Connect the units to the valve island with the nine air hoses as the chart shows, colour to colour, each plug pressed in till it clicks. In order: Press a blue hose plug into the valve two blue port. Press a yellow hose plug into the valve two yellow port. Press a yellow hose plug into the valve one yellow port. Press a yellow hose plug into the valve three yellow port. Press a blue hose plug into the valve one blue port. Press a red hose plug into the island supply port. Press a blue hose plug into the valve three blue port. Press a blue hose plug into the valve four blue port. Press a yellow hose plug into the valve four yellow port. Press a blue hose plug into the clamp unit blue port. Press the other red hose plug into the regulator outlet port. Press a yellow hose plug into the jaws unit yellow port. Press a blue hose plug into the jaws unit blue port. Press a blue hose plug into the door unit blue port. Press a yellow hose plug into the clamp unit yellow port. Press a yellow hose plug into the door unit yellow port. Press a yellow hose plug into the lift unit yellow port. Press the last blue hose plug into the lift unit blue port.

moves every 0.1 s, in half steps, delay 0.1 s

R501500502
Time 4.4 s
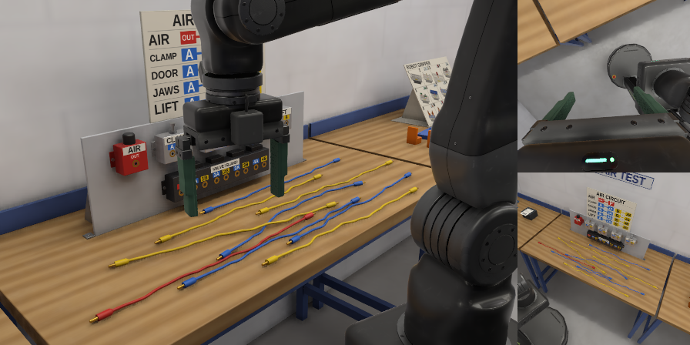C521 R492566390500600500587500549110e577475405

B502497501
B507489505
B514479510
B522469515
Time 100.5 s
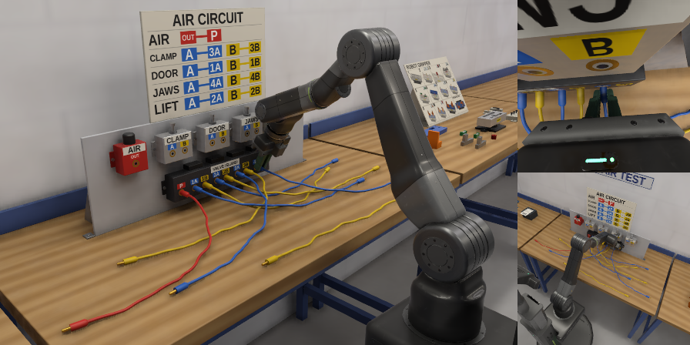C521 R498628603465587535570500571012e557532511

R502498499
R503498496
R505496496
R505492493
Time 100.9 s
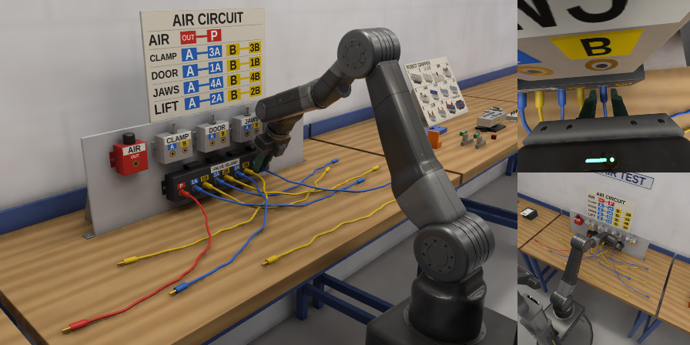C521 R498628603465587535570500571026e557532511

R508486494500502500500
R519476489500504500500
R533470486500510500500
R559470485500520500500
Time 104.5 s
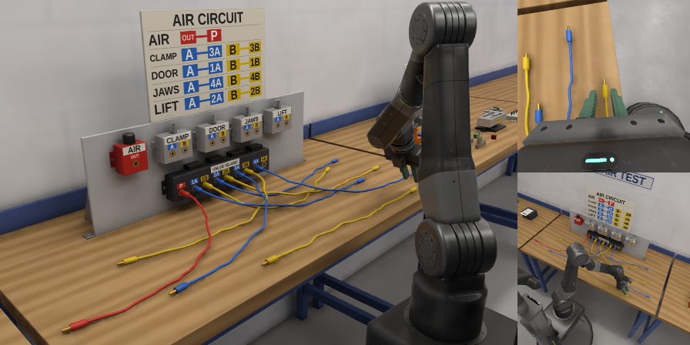C521 R611632586537587534568500426026e590520499

R504528503
R506532504
R506530504
R505524502
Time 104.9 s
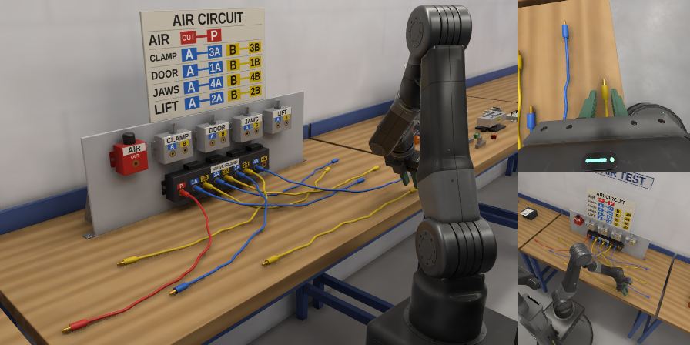C521 R612638587537587534568500426026e590522504

R503514501500500500474
hold
R499500498
hold
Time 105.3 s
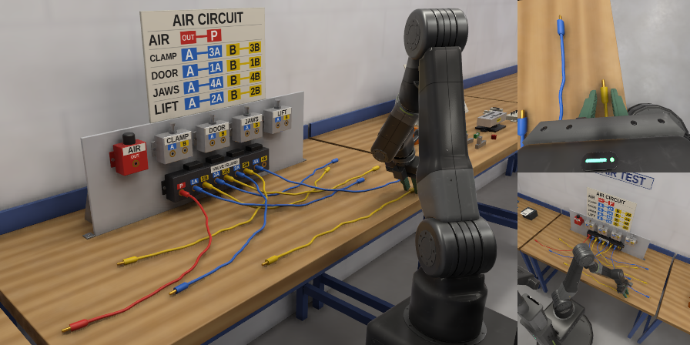C521 R613642587537587533567500426026e590523507

hold
hold
R499498498
R499492498
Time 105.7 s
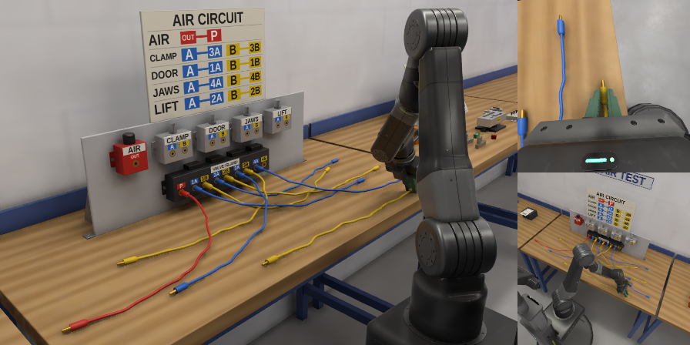C521 R613642587537587534567500426012e590523507

R495482498500498500500
R485464501500492500500
R469450504500484500500
R444446507500474500500
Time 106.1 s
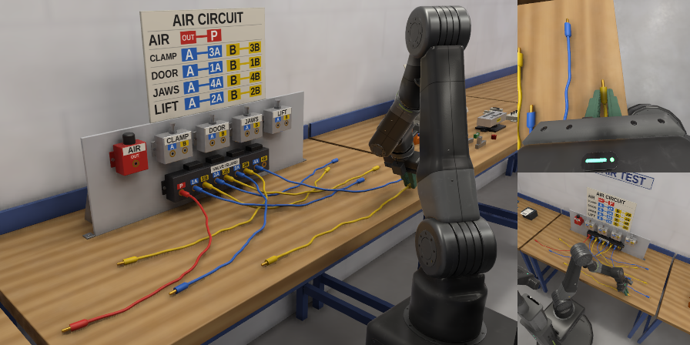C521 R611636588535587535571500429012e589522504

R420450510500464500500
R403464512500454500500
R393480514500448500500
R389490514501446502500
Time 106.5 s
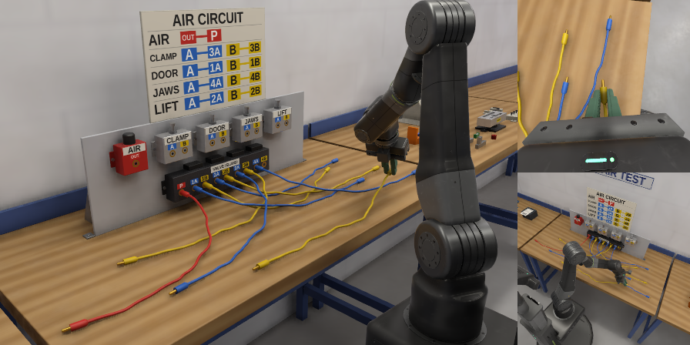C521 R593628590524587544588499452012e587519495

R386494513501446502500
R386494513501446502500
R386494513500446500500
R385494511498446501500
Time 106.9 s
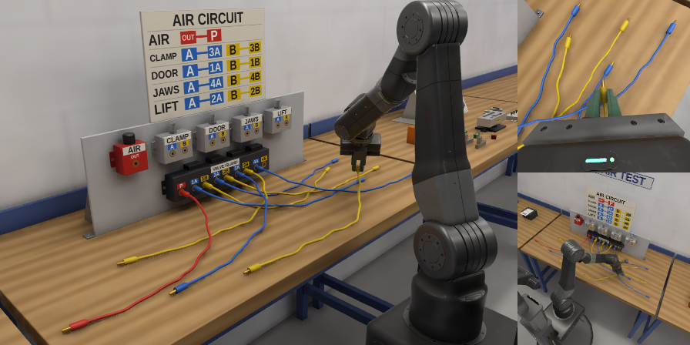C521 R569626593506586550599500490012e583519494

R385496511499446503500
R385496511501446502500
R386494509500446500500
R388494508498446501500
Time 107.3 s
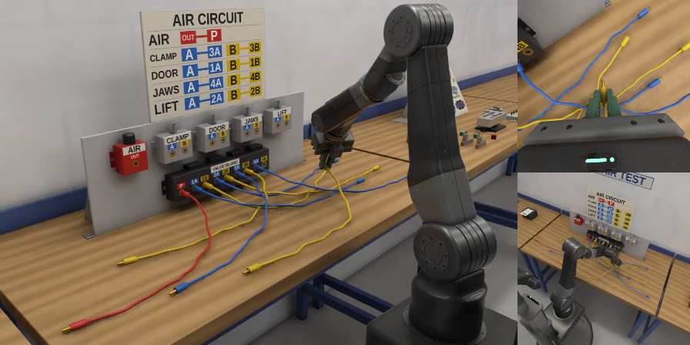C521 R541625596484587547594499534012e576521497

R389494510499446503500
R394500511501450502500
R405506515500458500500
R424510522500472500500
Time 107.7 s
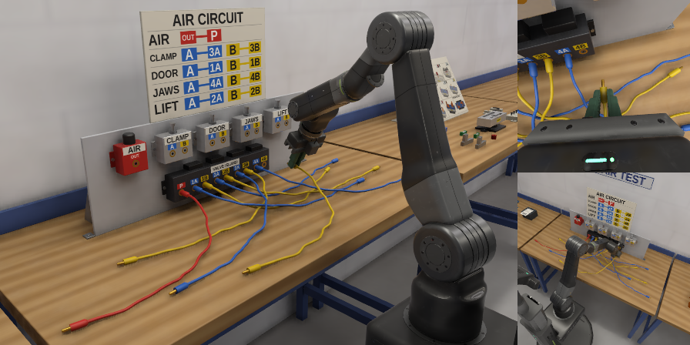C521 R521625598469587539578500562012e571524502

R443514525499484503500
R462512523499492503500
R477508520
R486504513
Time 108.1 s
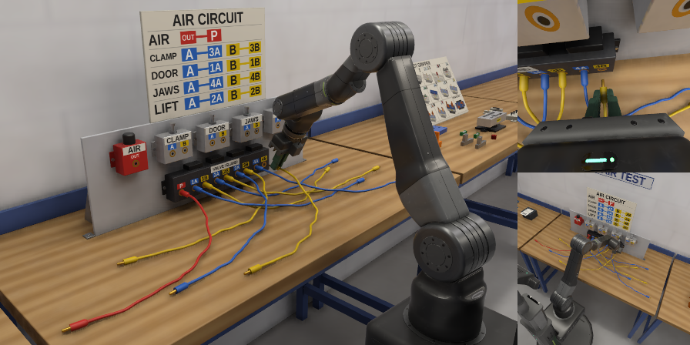C521 R510628604464587535571501571012e564529509

R494500505
R498498501502500499500
R500498500
hold
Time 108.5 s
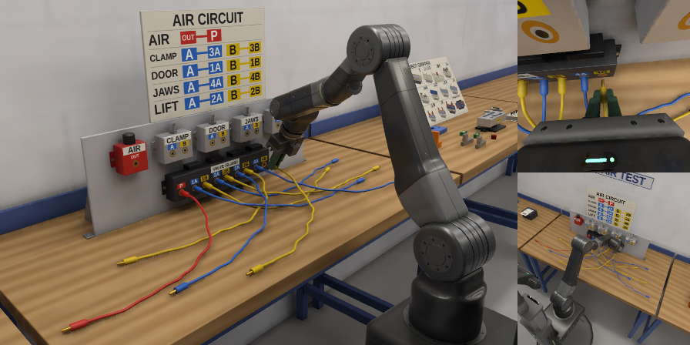C521 R508628605465587535571500571012e562531511

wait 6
R500498500
R497498504
R494498505
R494498505
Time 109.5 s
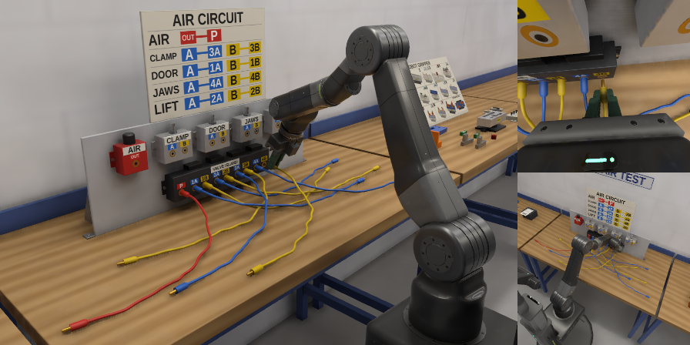C521 R508628606465587535571500571012e562531512

R494498505
R494498505
R492498506
R493498508
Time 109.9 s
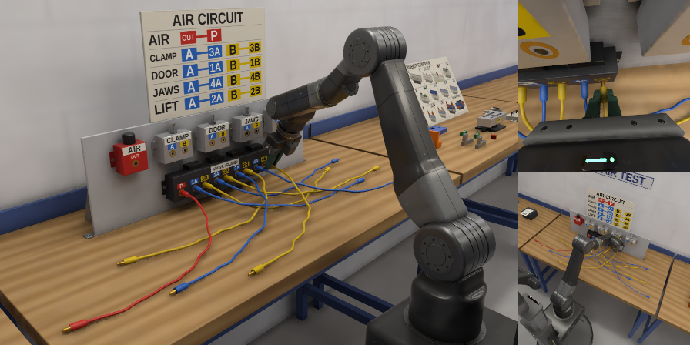C521 R506628607465587535571500571012e561532513

R491498509500500500500
R490498512
R491500509
R490500512
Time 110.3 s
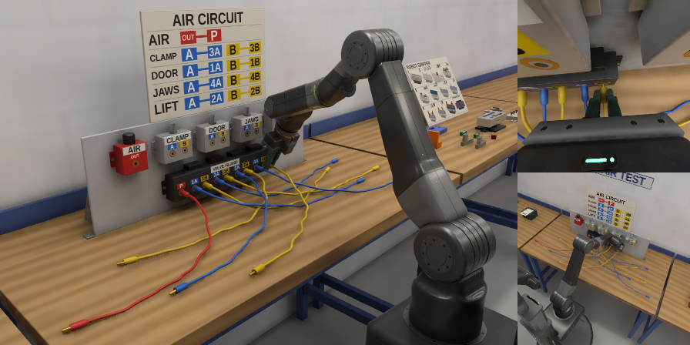C521 R505628608465587534571500571012e560533514

R486500513
R484500517
R484500517
hold
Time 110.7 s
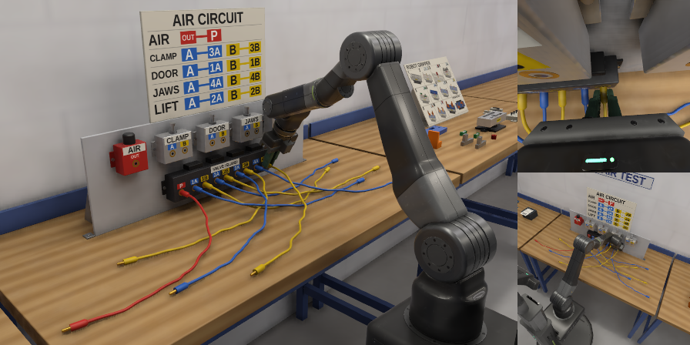C521 R504628609466588534571500571012e559534515

hold
R493500508
R495500504
R499500503
R502498499
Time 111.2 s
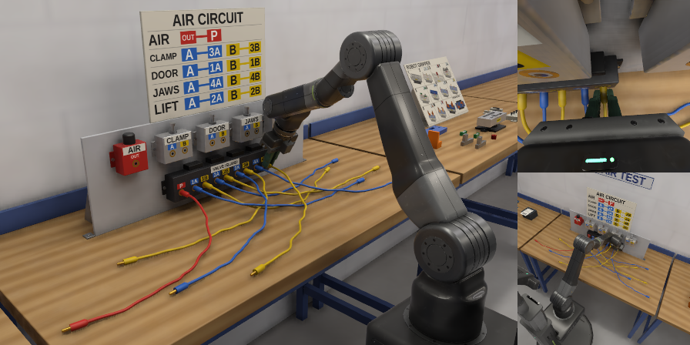C521 R504628609465587534571500571012e559534515

R503498496
R505498496
hold
hold
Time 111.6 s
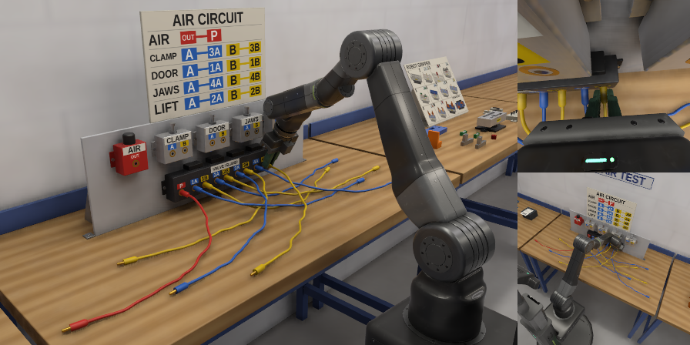C521 R504628609465587535571500571012e559533514

R505498496
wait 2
R505498496500500500514
R503498496
hold
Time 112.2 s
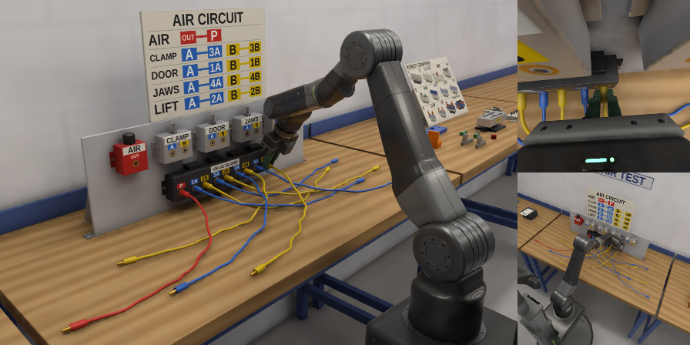C521 R504628609464586536571500571012e559533514

R502498499
R502498499
R505498496
R507492492
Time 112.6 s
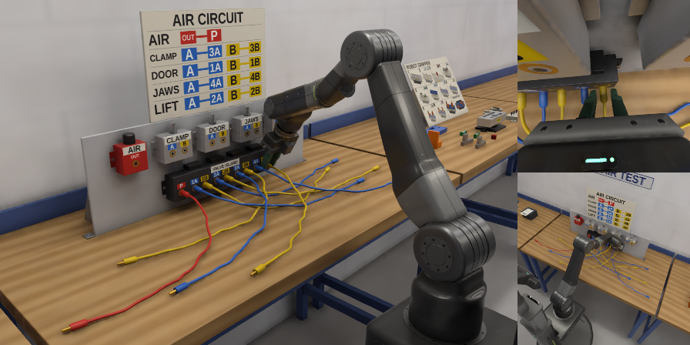C521 R504628609465587535571500571026e560533514

R506484490
R505474478500496500500
R503468461499490498500
R492468433500482500500
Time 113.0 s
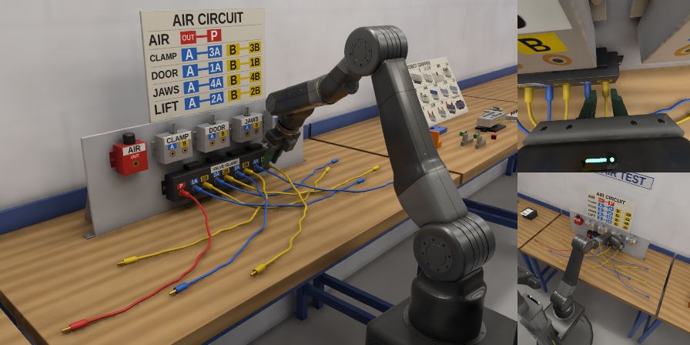C521 R505624606464587535569500572026e561531512

R479478408500474500500
R467488387500466500500
R458498373498462501500
R454502369498458501500
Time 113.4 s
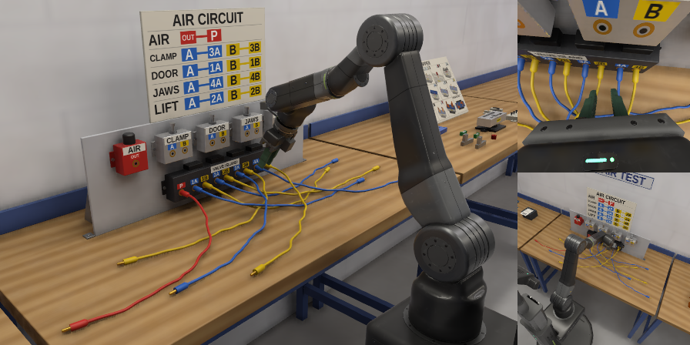C521 R500621585458587527553500585026e565525501

R455504366500456500500
R455504366500458500500
R455504366498458501500
R455504366498456501500
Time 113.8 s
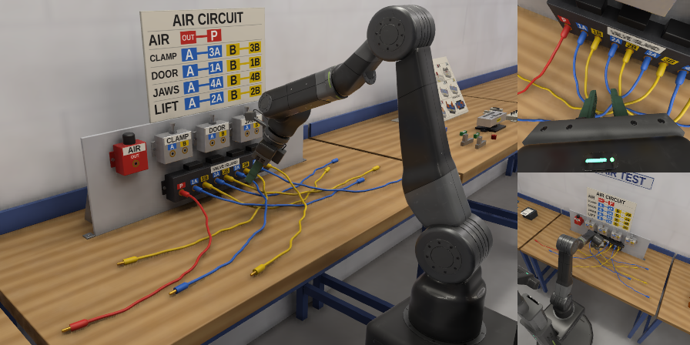C521 R490622557452587513524499597026e568521490

R457504365500456500500
R457504365500458500500
R457504365497458499500
R458506367497458499500
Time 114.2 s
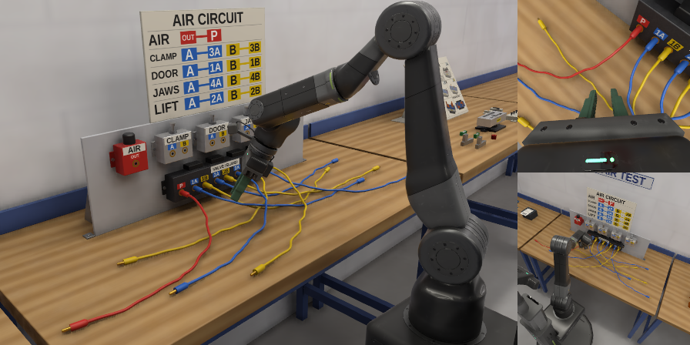C521 R481623529450587497493499600026e568519481

R458506367498458501500
R459504366498456501500
R459504366498456501500
R459504366498458501500
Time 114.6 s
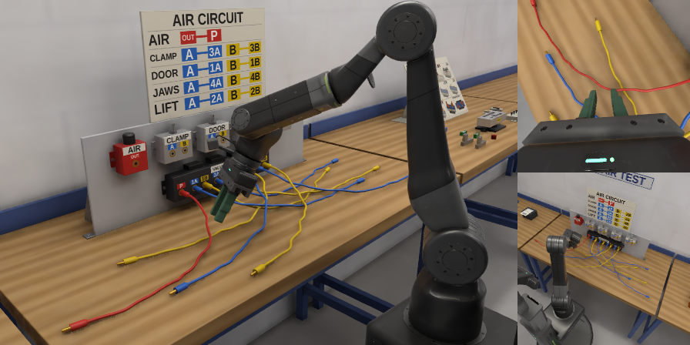C521 R472624501454587482463500593026e566519475

R458506369498458501500
R462510376498460501500
R466516390500464500500
R472522411500470500500
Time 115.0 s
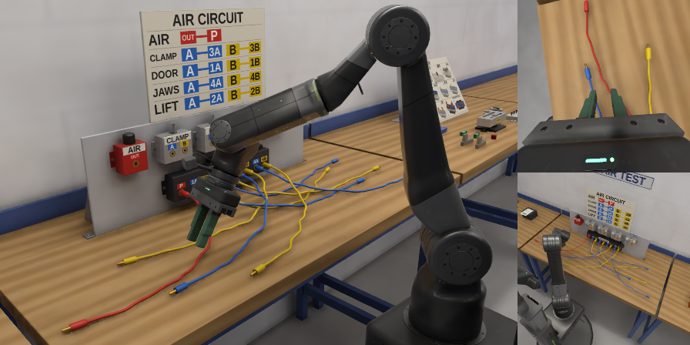C521 R464626474461587469437500578026e560520470

R481526434498478501500
R490522461498488501500
R495514480498494501500
R498506492
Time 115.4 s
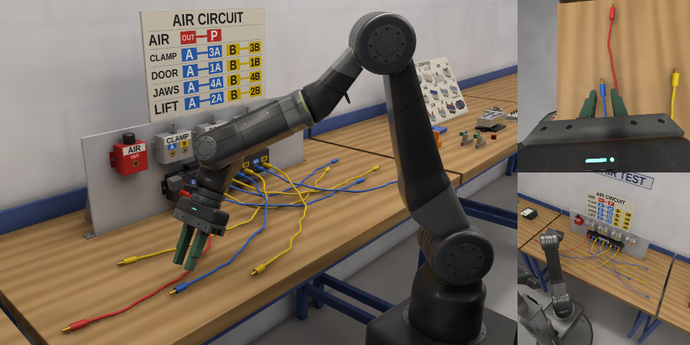C521 R460631461466587464427500569026e553523466

R501502497500498500500
hold
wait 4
R504498503
hold
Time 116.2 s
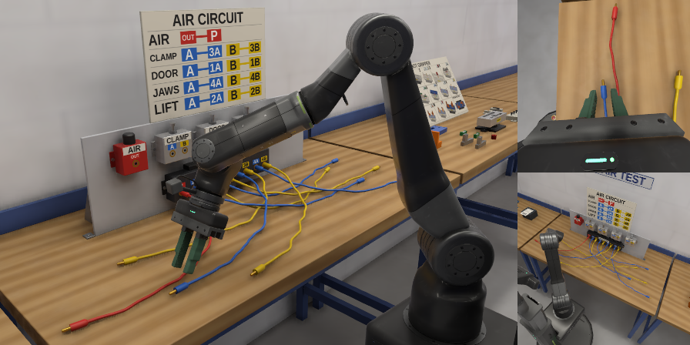C521 R459632461466587463426500568026e552524466

hold
hold
R502504499
R502510499
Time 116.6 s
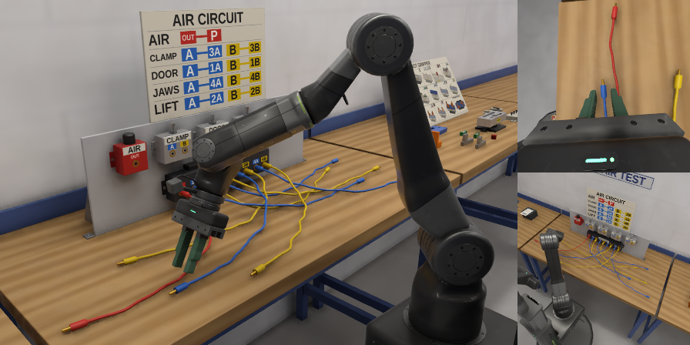C521 R460632461466587463426500568026e551524466

R499520498
R498528496
R497532495
R497530495
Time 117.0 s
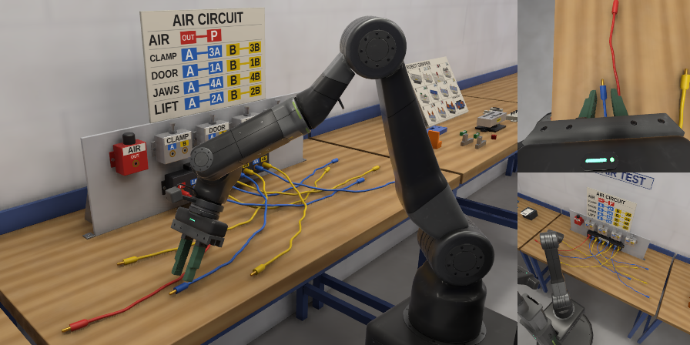C521 R459637460467587463426500568026e549525466

R498522496
R501512497500500500474
R502504499
hold
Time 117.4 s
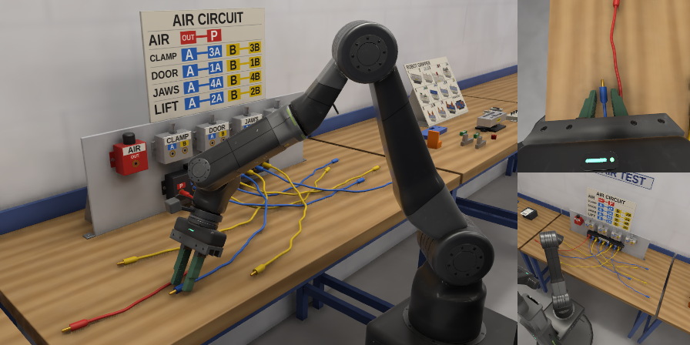C521 R458641459467587463426500568026e545527466

hold
hold
hold
R501496502
R501490502
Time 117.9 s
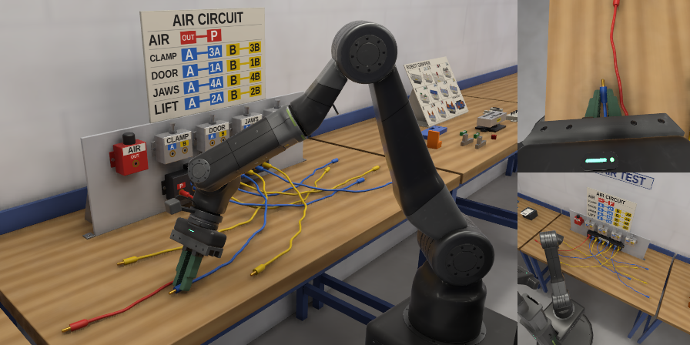C521 R458642459467587463426500568012e545527466

R502482504500502500500
R502466513500508500500
R501450529501516502500
R499438549501528502500
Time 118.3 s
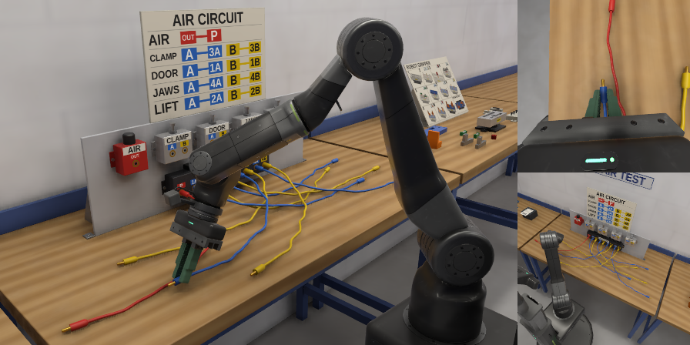C521 R458635462464587466431500572012e550525466

R497436566500540500500
R494442579500548500500
R496450587500552500500
R497454590500552500500
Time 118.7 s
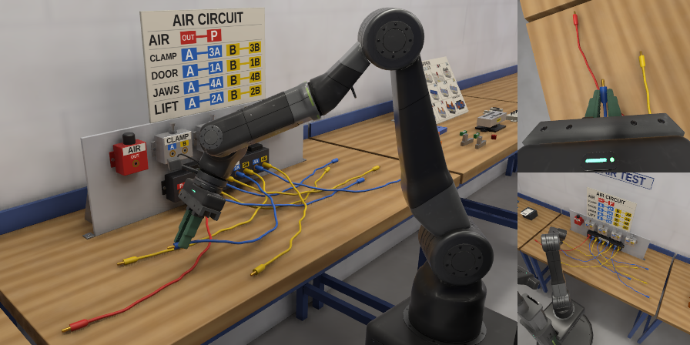C521 R457624476456587477454500589012e557522468

R495456591501554502500
R495458591501554502500
R497458590500554500500
R500456591500554500500
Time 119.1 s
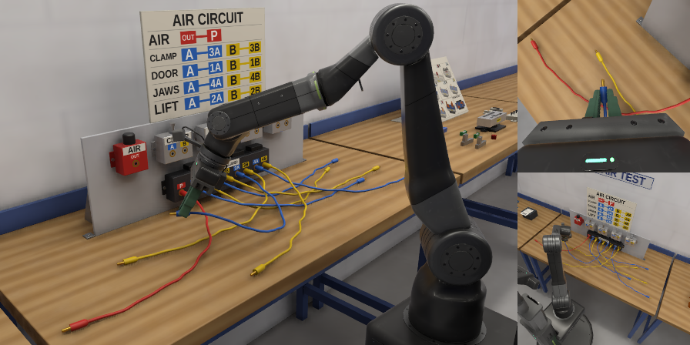C521 R456615495450587495491501600012e562520470

R499456589502552499500
R500458591502552499500
R500458591503554501500
R502458590501554502500
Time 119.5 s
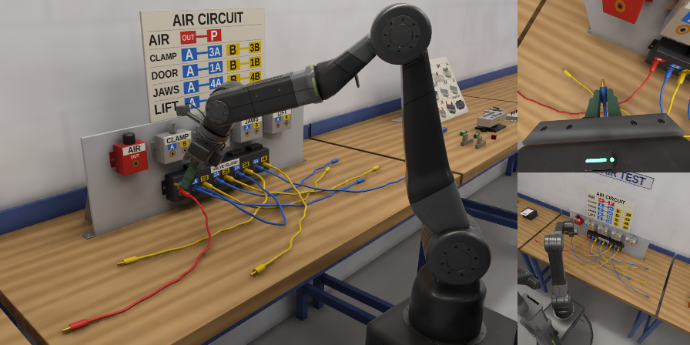C521 R455606515453587515530500595012e562520472

R501458589500552500500
R496468584500548500500
R490480576502540499500
R484494563502528499500
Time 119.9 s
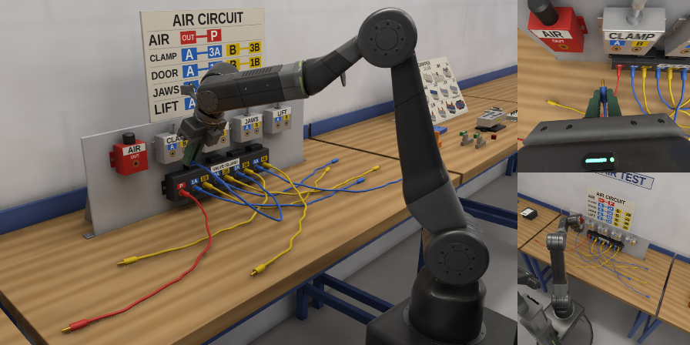C521 R455598533461587531563501578012e558522475

R478502551501516502500
R478506537
R483506524500502500500
R490502512
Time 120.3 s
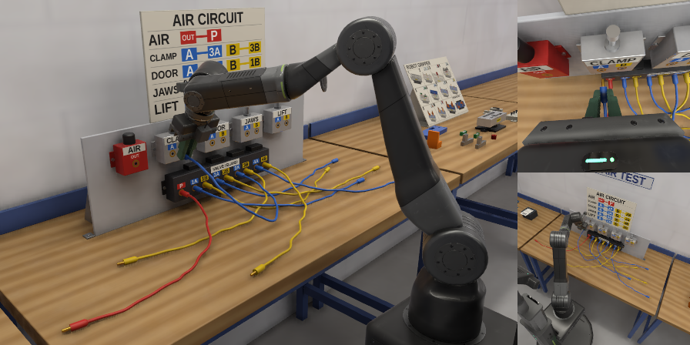C521 R450599544464587535570500571012e550526480

R495500504
hold
R501498502
hold
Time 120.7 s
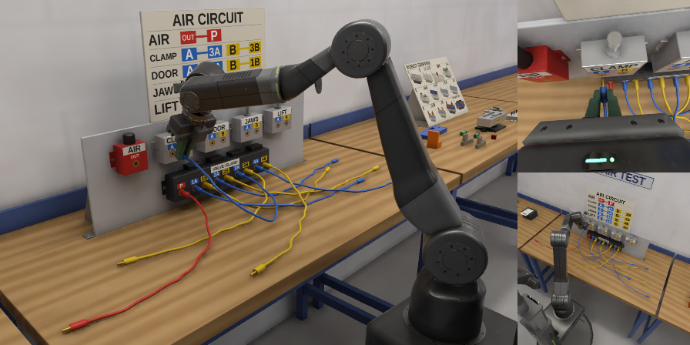C521 R448600545465587535571500571012e548527481

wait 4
R504498498
R503496496
hold
R504498498
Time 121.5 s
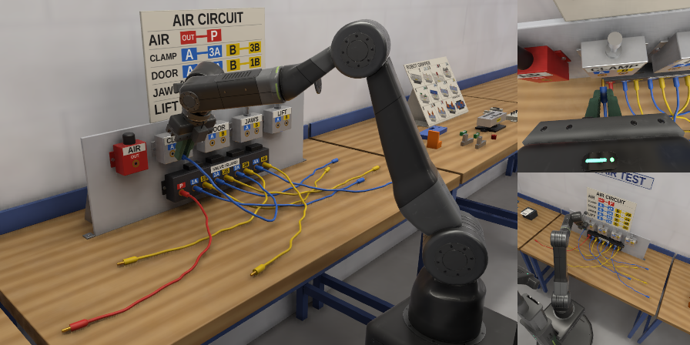C521 R448599545465587535571500571012e547527481

R504498500
hold
hold
R499498503
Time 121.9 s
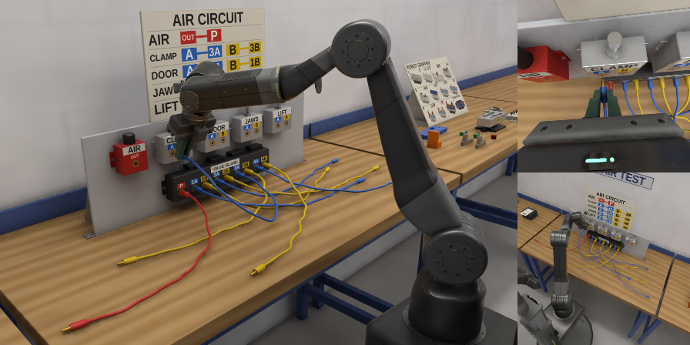C521 R448599545465587535571500571012e548527481

R496498506499500498500
R495500507
R495500507
R495496507
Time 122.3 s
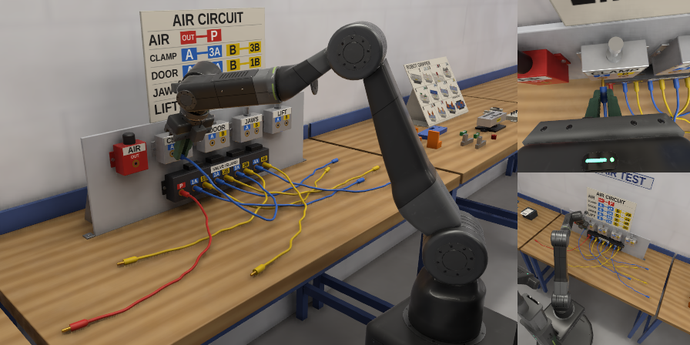C521 R447600546466587535571500571012e546528482

R496496506
R495498507
R494498510
R492498511
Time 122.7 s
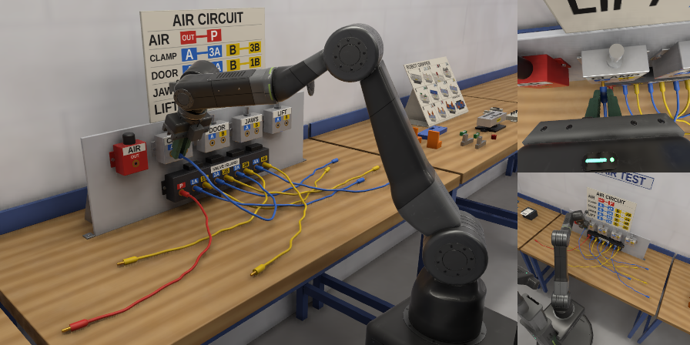C521 R446599547466588534571500571012e544529483

R492498511
R492498511
R489498514
R487500515
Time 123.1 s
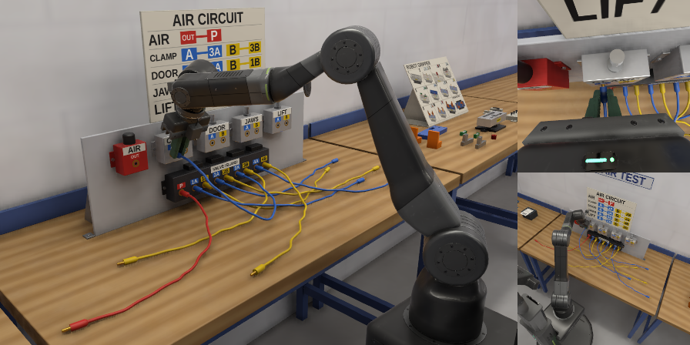C521 R445599548467588534571500571012e543530484

R486500516
R489498514
R490498512
R493498508
